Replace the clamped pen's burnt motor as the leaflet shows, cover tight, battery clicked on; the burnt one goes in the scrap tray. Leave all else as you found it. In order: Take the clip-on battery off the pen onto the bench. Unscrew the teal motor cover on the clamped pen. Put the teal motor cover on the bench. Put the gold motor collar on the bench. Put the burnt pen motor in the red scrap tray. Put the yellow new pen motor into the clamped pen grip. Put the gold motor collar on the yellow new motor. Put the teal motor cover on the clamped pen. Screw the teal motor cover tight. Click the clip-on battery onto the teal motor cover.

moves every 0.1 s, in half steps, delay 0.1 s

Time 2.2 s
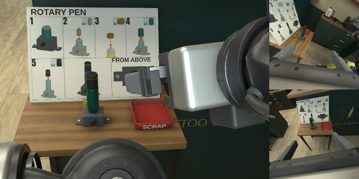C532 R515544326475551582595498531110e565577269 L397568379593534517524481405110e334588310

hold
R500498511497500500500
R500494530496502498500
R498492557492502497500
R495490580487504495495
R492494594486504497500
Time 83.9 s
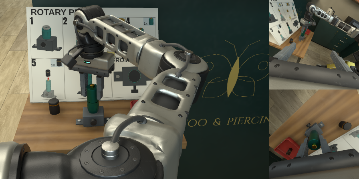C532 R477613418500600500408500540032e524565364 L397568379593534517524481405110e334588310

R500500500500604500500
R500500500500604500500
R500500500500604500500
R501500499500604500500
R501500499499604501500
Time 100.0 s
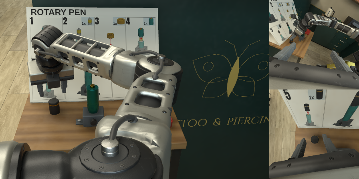C532 R446619429484590541593500536052e514570366 L397568379592534517524481405110e334588310

hold
R500514500
R499530499
R499542499
R499546501
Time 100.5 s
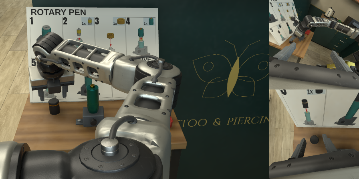C532 R446623429484590541594500535052e514572366 L397568379592534517524481405110e334588310

R500540500
R500526500
R500514500
hold
hold
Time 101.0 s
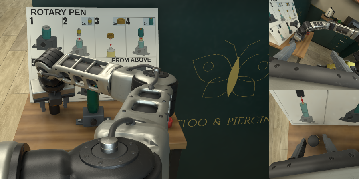C532 R446632429484590541594500535052e513576365 L397568379592534517524481405110e334588310

R500498500500500500460
R500498500500500500460
R500498500500500500460
R500500500500500500490
R500500500500500500490
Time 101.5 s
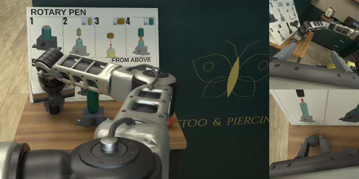C532 R446632429484590541594500535030e513576365 L397568379593534517524481405110e334588310

R500500500500500500490
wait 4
R500484500
R501464499
R504440499
R509426498500502500500
R519416494500504500500
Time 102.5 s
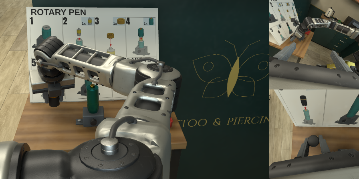C532 R446623429484590542594500535030e514573365 L397568379593534517524481405110e334588310

R532414490499506499500
R546420485499508499500
R557430480500510500500
R570446476500512500500
R579458474500514500500
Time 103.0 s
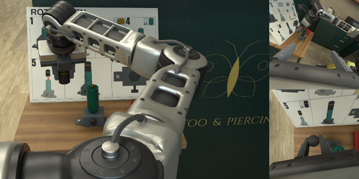C532 R458601425487589543596500528030e523563364 L397568379593534517524481405110e334588310

R580474472500516500500e564482469
R573486476499514499500
R550502484499510499500
R526514493
R510514496
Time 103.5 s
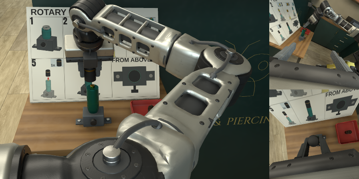C532 R476597419493589544599500517030e538560356 L397568379593534517524481405110e334588310

hold
R500500500
hold
R500502500
R500508500
R501514501
R501516501
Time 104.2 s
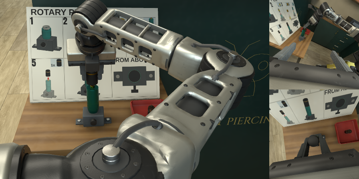C532 R477599419493590544599500517030e540561356 L397568379593534517524481405110e334588310

R500516500
R501516501
R501520501
R501524501
R501526501497500500500
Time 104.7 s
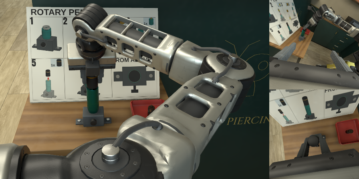C532 R477601419493589545599500517030e540562355 L397567379593534517524481405110e334588310

R501526501
hold
R501514501
R501506501
R501500501
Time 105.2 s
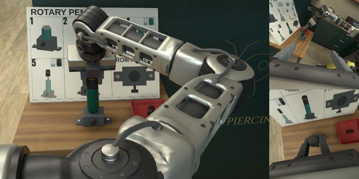C532 R477602419492589544599500517030e540562355 L397568379593534517524481405110e334588310

R501496501
R500494500
hold
hold
R500500500
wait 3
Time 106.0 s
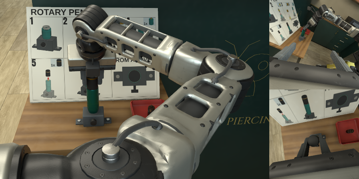C532 R477602419493590544599500517030e540562355 L397568379593534517524481405110e334588310

R500500500500500500522
hold
hold
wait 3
R500482500
R500462500
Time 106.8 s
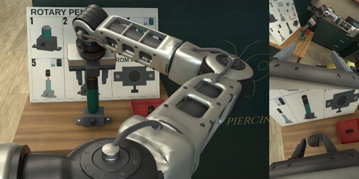C532 R477602419493590544599500517052e540562355 L397568379593534517524481405110e334588310

R500442500
R502430496500500500511
R505422476503500500500
R508426455508500500513
R511438441510502502500
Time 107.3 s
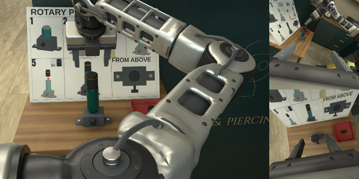C532 R477586417492589544599500517063e540556355 L397568379593534517524481405110e334588310

R511454438508502500505
R506470451506500500500
R506482468504500502500
R502492485
R500498494
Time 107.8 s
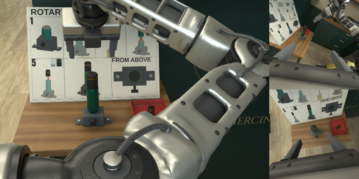C532 R480574403492585551599500516080e546553350 L397568379593534517524481405110e334588310

hold
hold
hold
hold
hold
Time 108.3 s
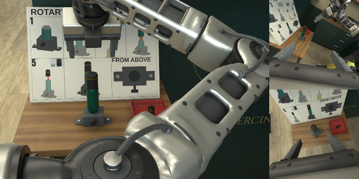C532 R480574402491585551599500516080e547553350 L397568379593534517524481405110e334588310

hold
hold
hold
hold
hold
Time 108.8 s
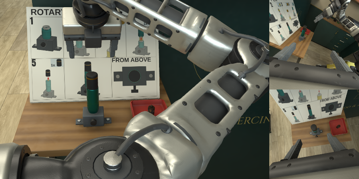C532 R480574402491585551599500516080e547553350 L397568379593534517524481405110e334588310

done
